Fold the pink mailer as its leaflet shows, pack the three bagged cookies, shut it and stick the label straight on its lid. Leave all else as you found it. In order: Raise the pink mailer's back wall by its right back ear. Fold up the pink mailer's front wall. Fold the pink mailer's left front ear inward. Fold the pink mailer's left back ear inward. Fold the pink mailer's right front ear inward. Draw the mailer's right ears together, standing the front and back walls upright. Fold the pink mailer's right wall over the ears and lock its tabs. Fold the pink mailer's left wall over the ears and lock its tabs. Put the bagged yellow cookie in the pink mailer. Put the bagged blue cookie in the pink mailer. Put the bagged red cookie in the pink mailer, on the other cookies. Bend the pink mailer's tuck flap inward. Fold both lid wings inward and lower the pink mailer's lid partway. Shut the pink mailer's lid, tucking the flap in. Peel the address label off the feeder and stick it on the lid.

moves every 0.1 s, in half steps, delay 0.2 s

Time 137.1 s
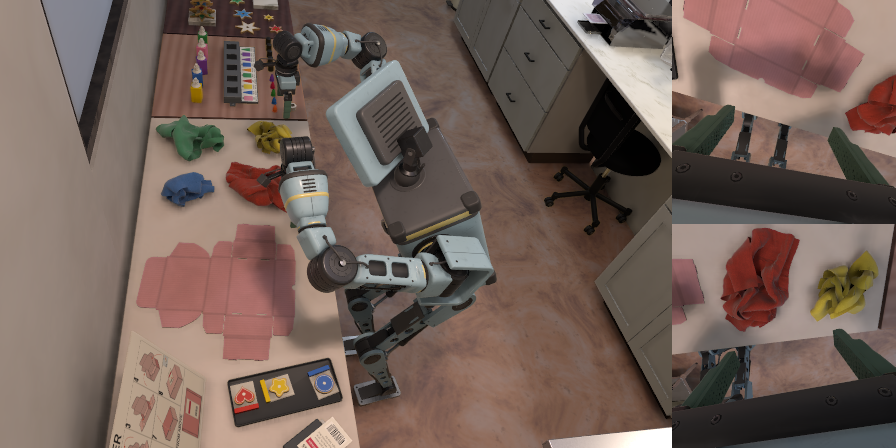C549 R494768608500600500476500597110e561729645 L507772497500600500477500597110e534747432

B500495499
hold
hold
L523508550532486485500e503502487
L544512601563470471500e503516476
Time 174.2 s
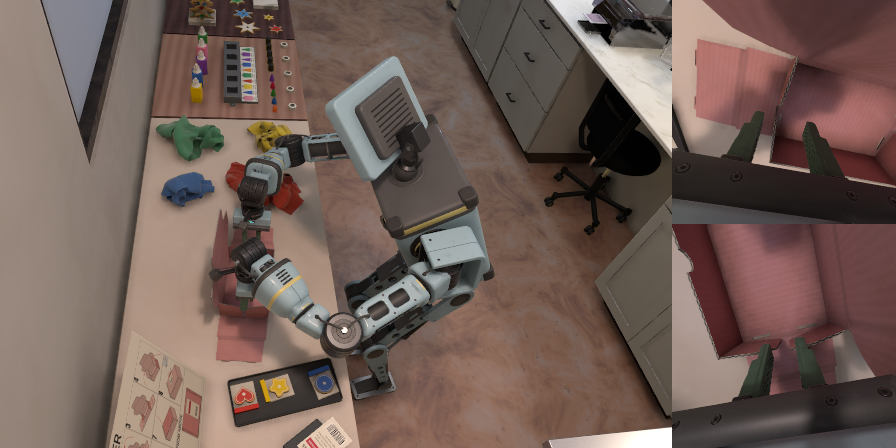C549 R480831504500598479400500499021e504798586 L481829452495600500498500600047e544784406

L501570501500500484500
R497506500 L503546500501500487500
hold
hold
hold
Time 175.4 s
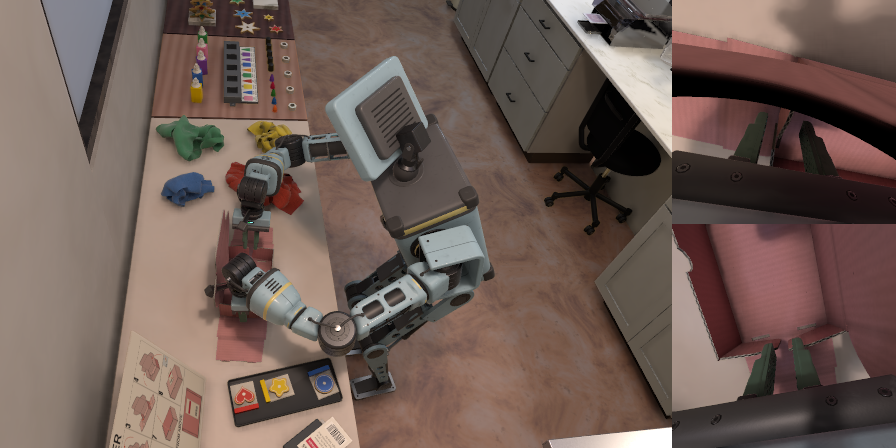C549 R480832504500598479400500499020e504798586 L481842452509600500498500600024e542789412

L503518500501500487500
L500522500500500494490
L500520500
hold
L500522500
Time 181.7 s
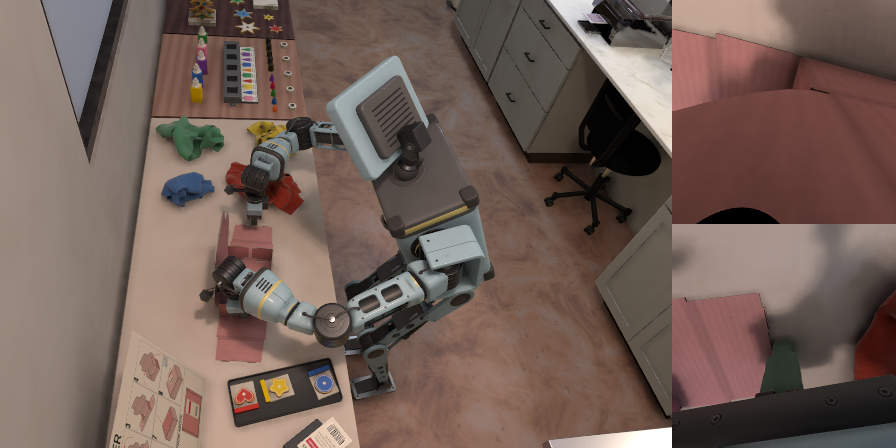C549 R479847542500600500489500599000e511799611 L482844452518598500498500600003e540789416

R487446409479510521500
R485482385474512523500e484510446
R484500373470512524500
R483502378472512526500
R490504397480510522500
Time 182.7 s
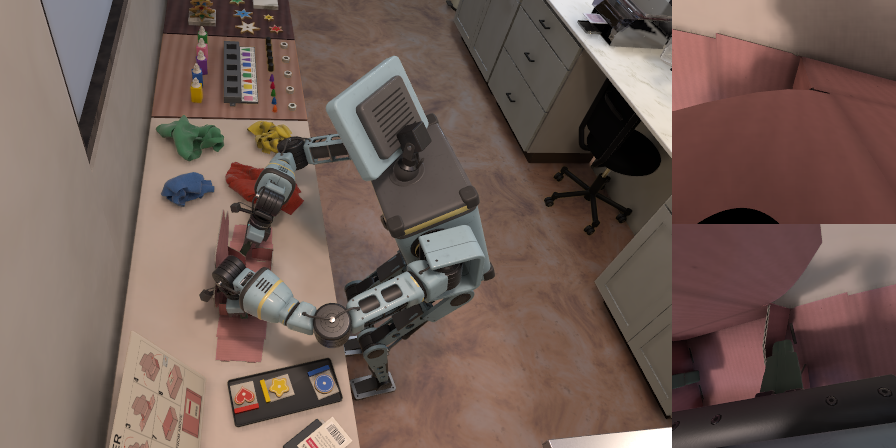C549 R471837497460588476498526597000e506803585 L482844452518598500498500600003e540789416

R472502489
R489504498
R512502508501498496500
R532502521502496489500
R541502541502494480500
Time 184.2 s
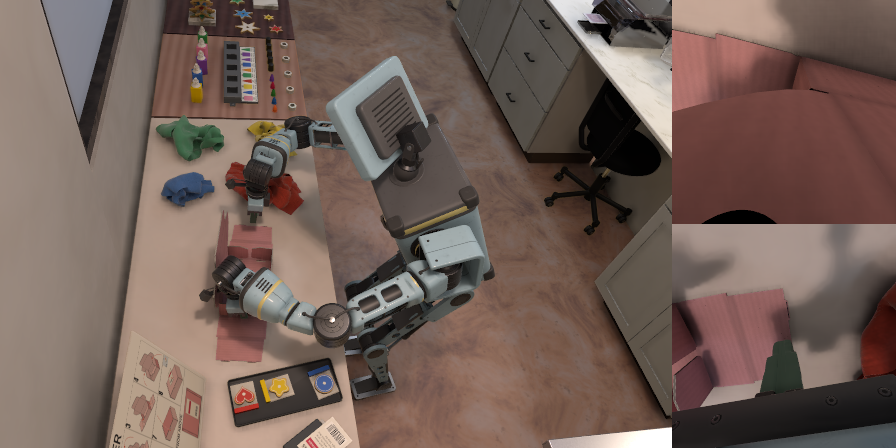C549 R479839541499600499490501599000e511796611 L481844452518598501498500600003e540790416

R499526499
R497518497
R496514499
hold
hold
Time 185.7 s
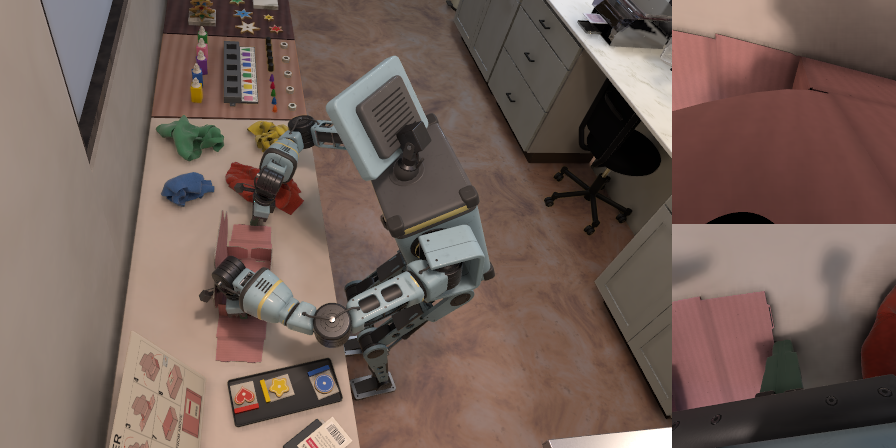C549 R478845540469595496491501600000e515799617 L481844452518598500497500600003e540789416

R503468479460512518500
R501460474458508505500
R501450469455504500500
R501442463456500498500
R502442456459498498500e508492518
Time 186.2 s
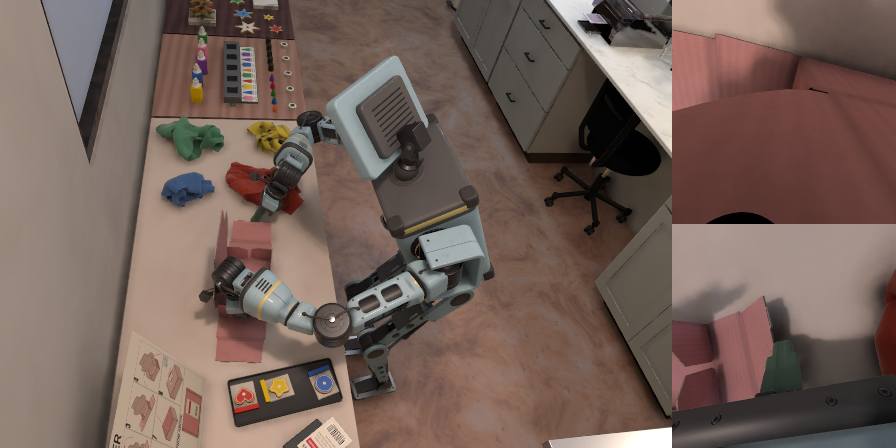C549 R478836536453583471500533594000e522800626 L481844452518598500498500600003e540789416

R502446446460496500512e502496507
R502452440466496499500
R502464438473498497534
R500480436480500498500
R498496436490500499528
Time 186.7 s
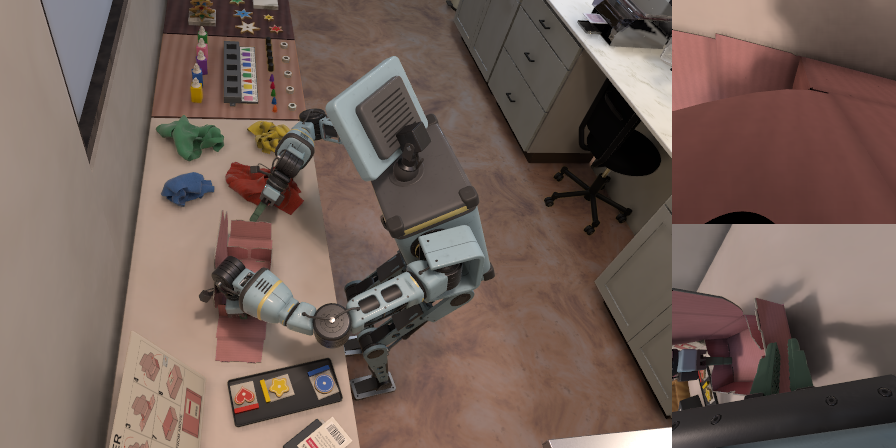C549 R479822522454570445498561579026e521801626 L481844452518598500498500600003e540789416

R488510436
R478518440503500500514
R483522447506500500500
R492522455510500501500
R498526460518500500500
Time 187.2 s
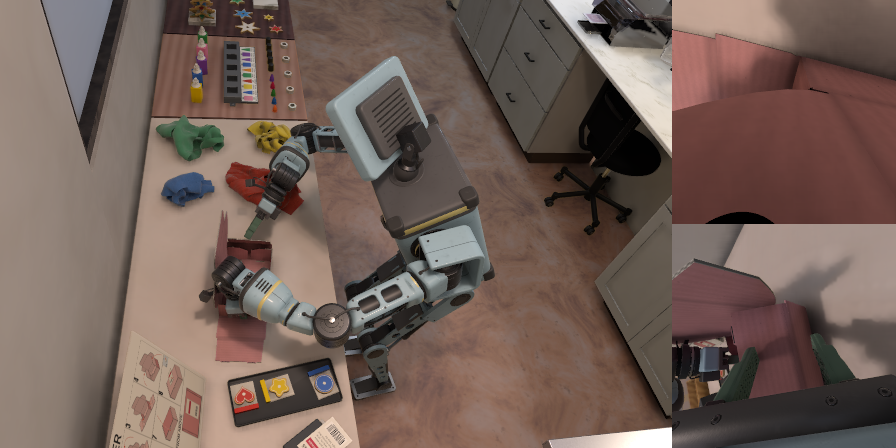C549 R476824505455569443498563578062e515807611 L481844452518598500497500600003e540789416

R499528465526500501496e472490435
R498528472531500501500
R499530480534500501494
R498532490537500501500
R498532496538500502500
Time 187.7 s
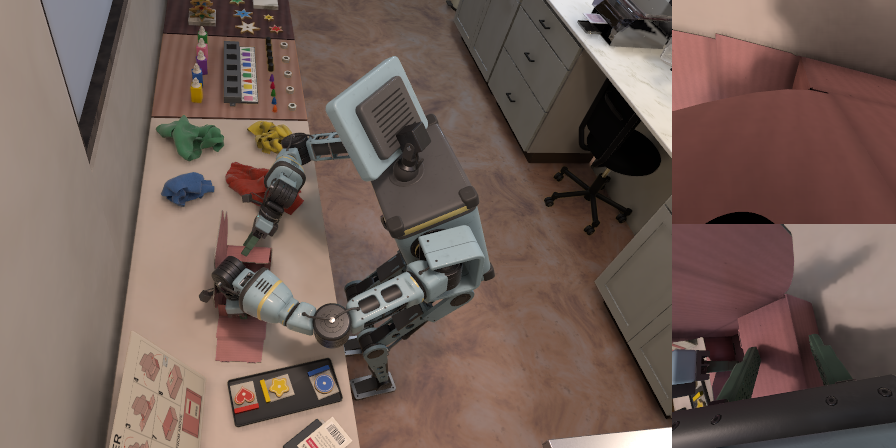C549 R476831498454579460498544590056e508805595 L481844452518598500497500600003e540790416

R497530500539502505500
R497528503537502509495
R493524507535502512500
R494522510528502514491e495488469
R492518515519502514500e496490489
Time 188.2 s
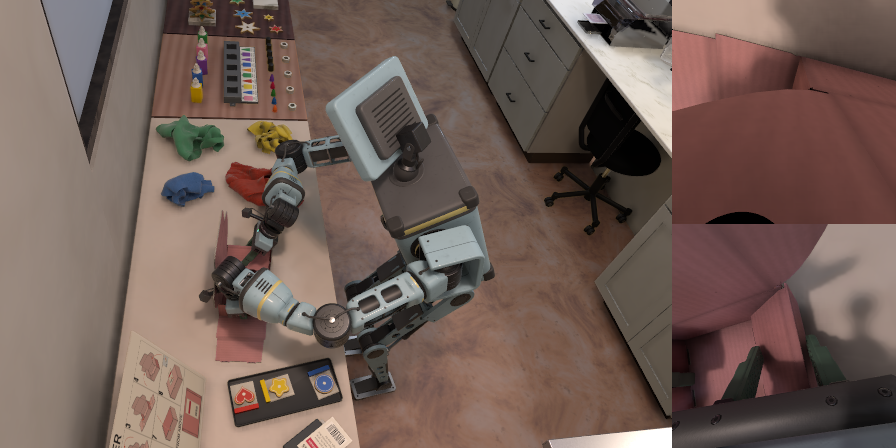C549 R476838498448585492497508600045e505802580 L481844452518598500497500600003e540790416

R491514519512502513470
R491510519506500511500
R491504516501500508472
R491508513500502506500
R493514505
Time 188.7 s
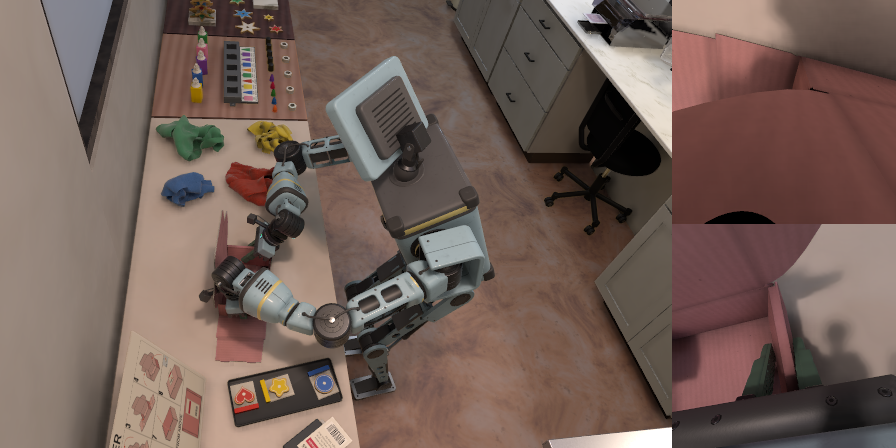C549 R475840502439579497497501600012e504801581 L481844452518598501497500600003e540789416

R493516502
R493520502500502500497
R493526502
R492534501
R493540502503502500508
R493544502506502500510
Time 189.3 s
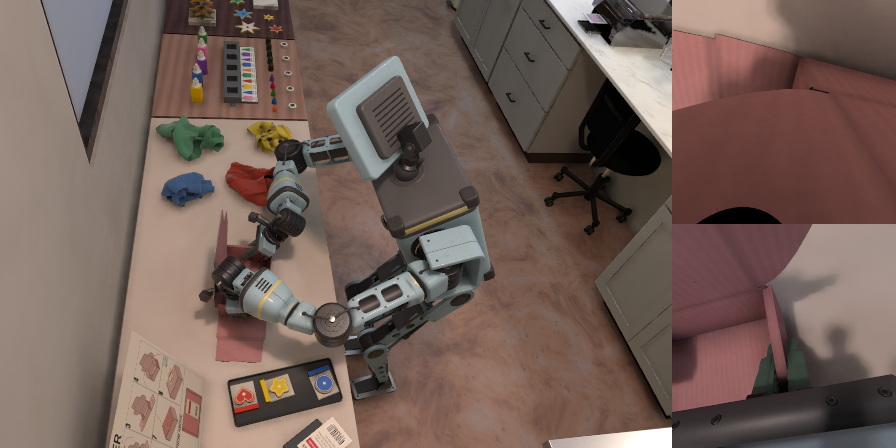C549 R475840503438579498497500600010e505801581 L481844452518598501497500600003e539789417

R493536502507502501500
R493540502507502501500
R493540502507502501500
hold
R490536499503502505491
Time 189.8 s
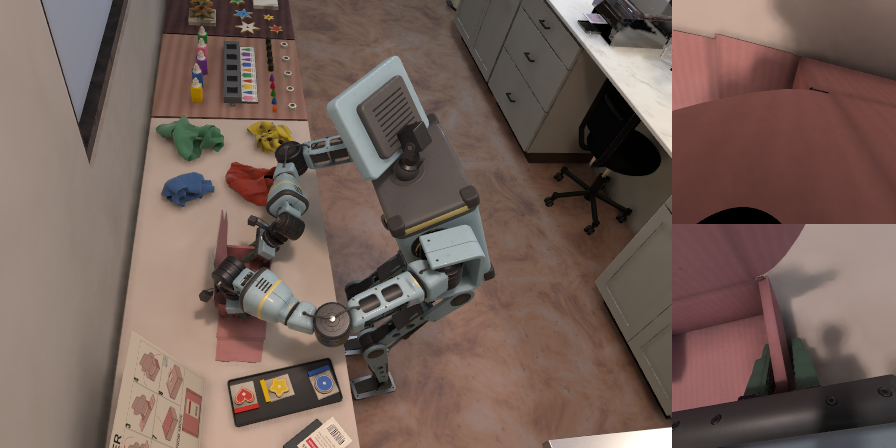C549 R475843503440580501497497600020e505802579 L481844452518598500497500600003e539789417

hold
hold
hold
hold
R489510501498504509513 L500512503500500497528
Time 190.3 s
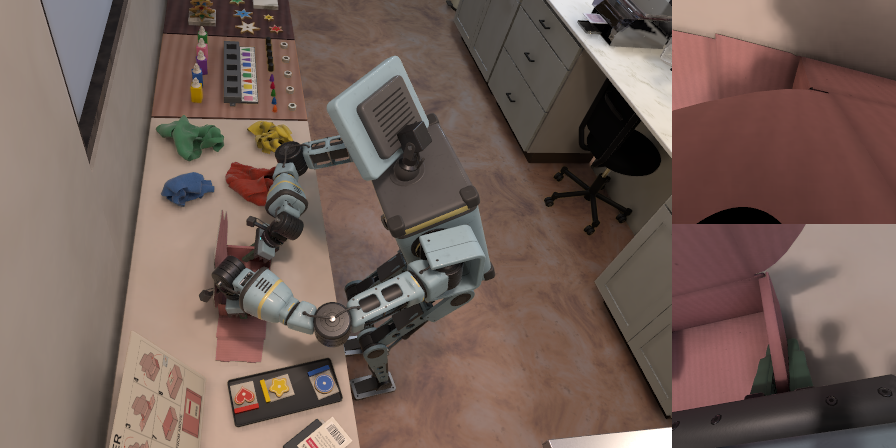C549 R476843503442581500496497600011e505802580 L481844452518598500497500600003e539789417

R492490501495504503500e498494506 L499504501
R501490499496504478500e496488502 L499496501
R517498499500502449500e497490492 L500482503501502501500
R523504499503500436500e499494483 L501442501501504511500
R517510499502500438496e500498479 L502408494500508521500
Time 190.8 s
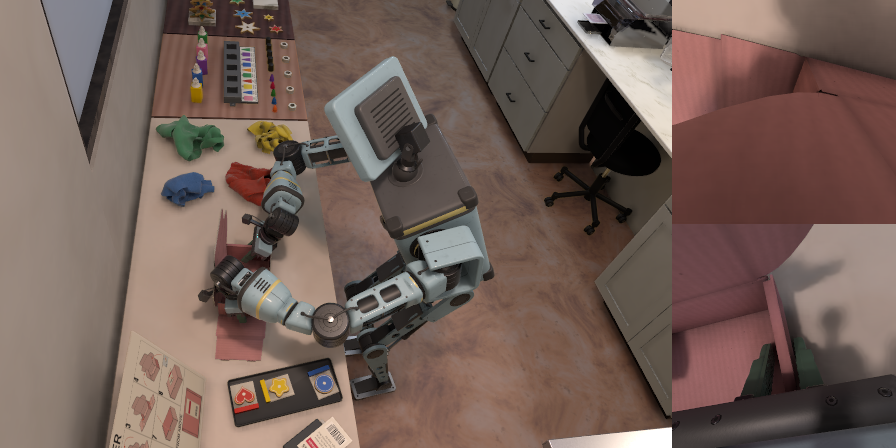C549 R476842503458591499497500600024e504801580 L481843452519598501498500600031e539789416

R511512496501500448500e500500479 L501404472499512526500
R508516499502500459491 L504430445499512523469
R503520500501500477500 L503468418501506514500
R501524499501500493495 L502500398e540492452
R500520500 L502534395e536504462
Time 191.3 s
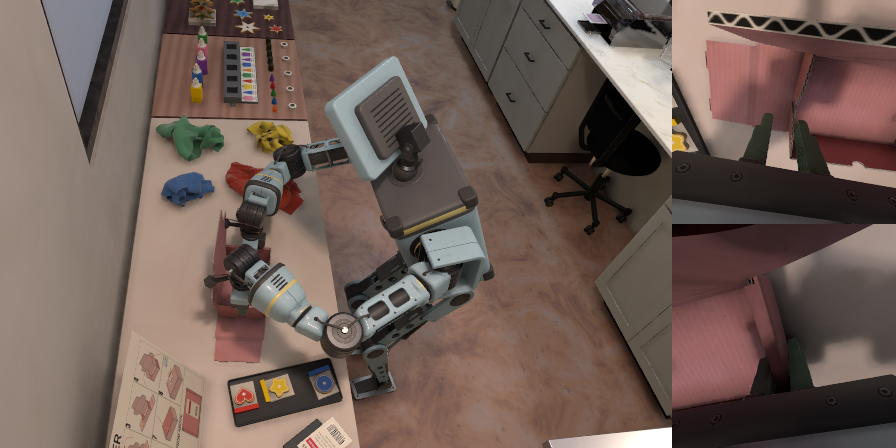C549 R479846502500600500497500600012e504801575 L481823441500600500506500600013e547781402

R500522503 L501554399e532512470
L501568405
L500566412
L498560445
L497550482
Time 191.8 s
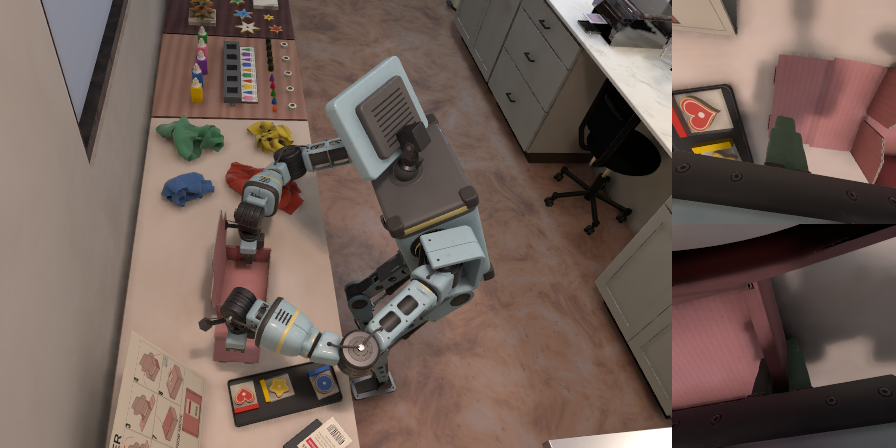C549 R479846502500600500497500600009e504801575 L481838413500600501506499600000e555784394

L499536499
L499526501
L497518500
L497514500
hold
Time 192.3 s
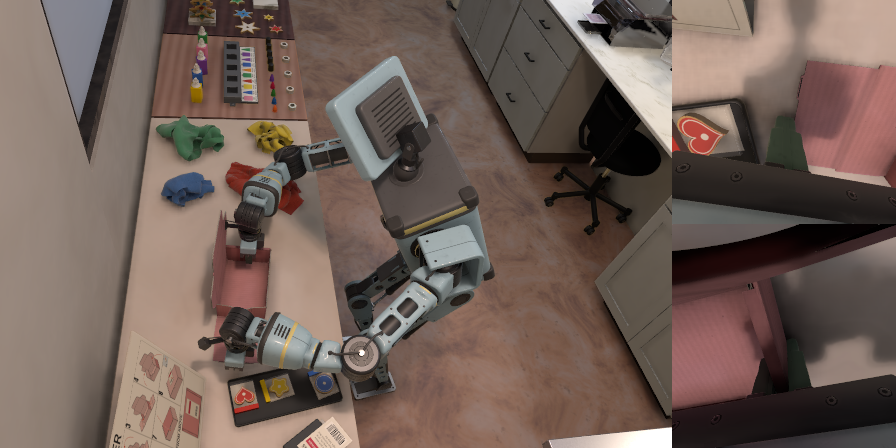C549 R479846502500600500497500600009e504801575 L481845413500600500506500600000e556788395

R500522500
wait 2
L492504503
L486502507
L486502507500502500500
L492502506500502503500
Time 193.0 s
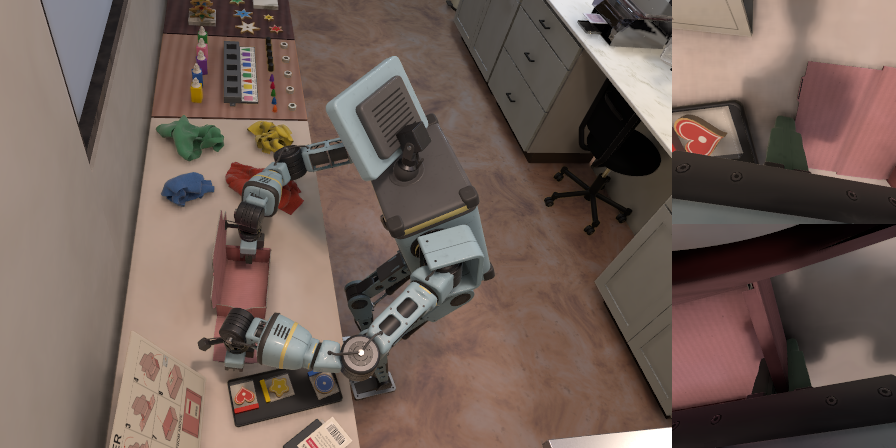C549 R479846502500600500497500600009e504801574 L481846413500600500506500600000e555788396

R500522500500500500500 L495500506501500520500
L495498506504500538500
L495496506506500548500
L496492507510498549500
L498486509520492544500e575506460
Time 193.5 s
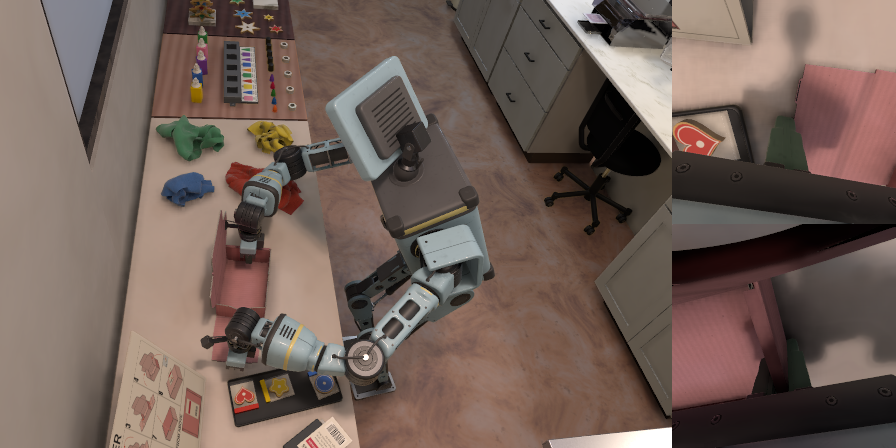C549 R479846502500600500498500600009e504801574 L479845413482598501506500600000e565790388

L498478511528486535500
L498468517535486521500
L498460520540490509500
L496452529544494504500
L496446534544498502500
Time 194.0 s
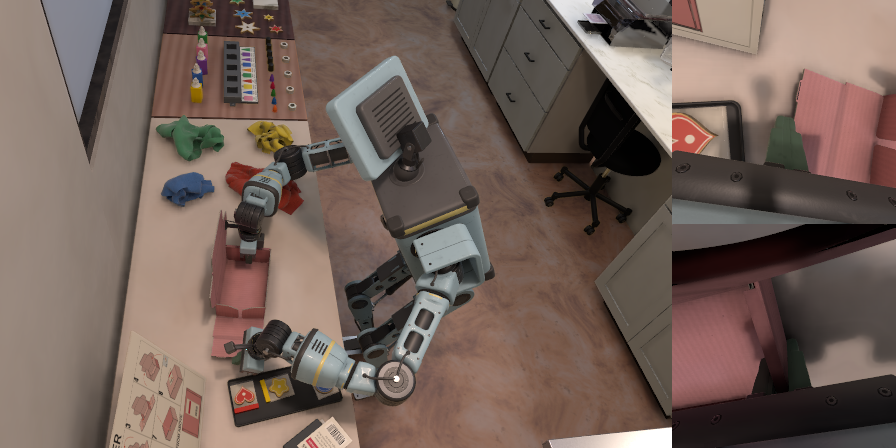C549 R479846502500600500497500600009e505801575 L479839415453586518498478598000e579791381

L494444546541502502500
L493446553540504503512
L492452560534504504500
L494462564527502503533
L494480567518500500500e488504505
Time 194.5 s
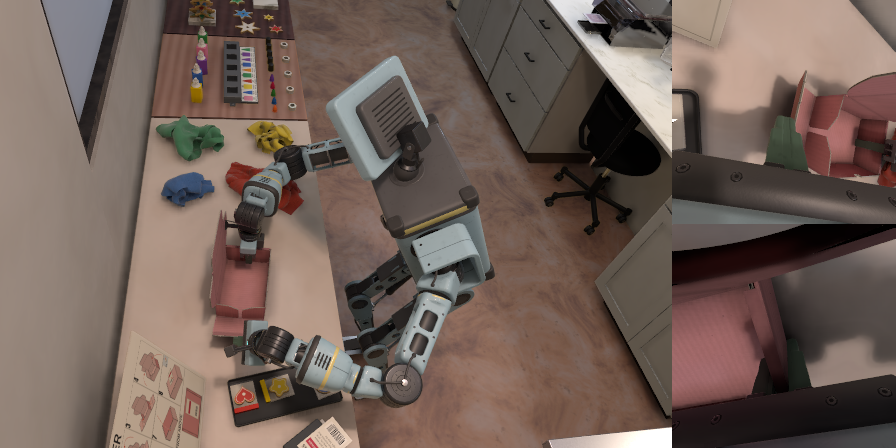C549 R479846502500600500497500600009e505801574 L479824425452573548498444583009e580792381

L491498564511500499528
L481510561
L472518556497500500514
L479522548493500499500
L488522543490500499500
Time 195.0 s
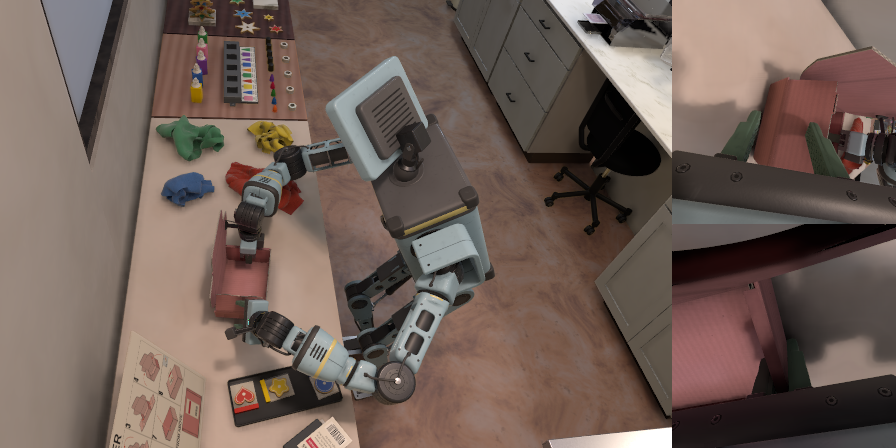C549 R479846502500600500497500600009e504801574 L477821442452567556498435576061e574794384

L494524540483500498500
L495528539476500497496
L496530529470500498500
L497532519464500498500
L498532509462500498500e466484518
